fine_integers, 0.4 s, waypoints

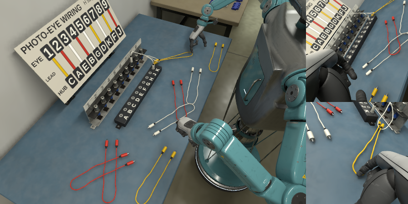R 335 -407 27, -35 17 -92, 85 48 -23, 52, tips 15 1 124, 15 93 126, 7 44 74. L 392 322 193, 0 0 -100, -70 71 0, 14, tips 17 -26 107, 17 -68 107, 6 -43 75. Base. Camera 455 705 909, 9 -59 -80, -99 -15 0
33508,-40659,2727,-14260,-23476,517,5177,1492,144,12440,1527,9271,12581,662,4371,7414,39154,32202,19341,-11861,29090,-2,1436,1687,-2615,10671,1735,-6768,10734,648,-4335,7451,0,0,0

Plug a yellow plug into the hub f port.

34024,-40282,3259,-14230,-23498,500,5097,1498,136,12441,1582,9111,12614,663,4371,7425,39153,32201,19349,-11861,29089,1,1397,1683,-2588,10659,1729,-6781,10740,585,-4307,7386,0,-4,-1
